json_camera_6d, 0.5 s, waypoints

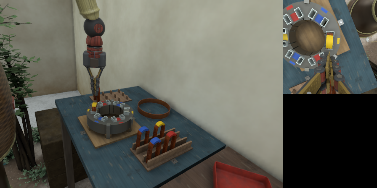R -214 -15 800, -10 90 42, -98 -1 -21, 0. Base. Camera 509, 10 -90 -42
{"arm": {"position": [-0.214, -0.015, 0.800], "rotation": [0.188, 0.434, -0.881, -0.977, -0.012, -0.215], "gripper": 0.000}, "base": [0.000, 0.000, 0.000]}

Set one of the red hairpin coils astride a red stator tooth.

{"arm": {"position": [-0.251, -0.090, 0.965], "rotation": [0.625, 0.388, -0.678, -0.774, 0.192, -0.604], "gripper": 0.025}, "base": [0.000, 0.000, 0.000]}
